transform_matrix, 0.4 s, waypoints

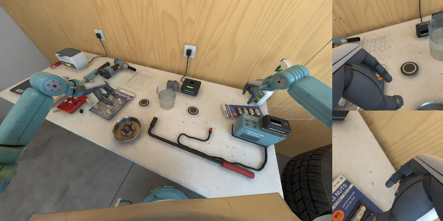R 562 -475 135, -3 -8 -100, 99 -16 -2, 38, tips 15 11 125, 15 83 126, 6 43 74. L 550 227 175, -8 -41 -91, -98 17 1, 17, tips 15 -25 124, 15 -70 125, 6 -43 74. Base. Head -4 52. Camera 163 -5 566, 61 -4 -79, -7 -100 0
right matrix: 0.153 0.988 -0.031 0.562 0.984 -0.155 -0.083 -0.475 -0.087 -0.018 -0.996 0.135; gripper: 0.038; thumb: 0.015 0.011 0.125; index: 0.015 0.083 0.126; middle: 0.006 0.043 0.074
left matrix: -0.154 -0.985 -0.080 0.550 -0.893 0.174 -0.414 0.227 0.422 0.007 -0.907 0.175; gripper: 0.017; thumb: 0.015 -0.025 0.124; index: 0.015 -0.070 0.125; middle: 0.006 -0.043 0.074
base: 0.000 0.000 0.000
head: -0.069 0.907

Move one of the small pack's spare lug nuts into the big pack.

right matrix: 0.154 0.988 -0.022 0.561 0.984 -0.155 -0.085 -0.479 -0.087 -0.009 -0.996 0.075; thumb: 0.015 0.010 0.125
left matrix: -0.158 -0.985 -0.071 0.550 -0.893 0.173 -0.415 0.227 0.421 -0.002 -0.907 0.121; gripper: 0.016; index: 0.015 -0.069 0.125
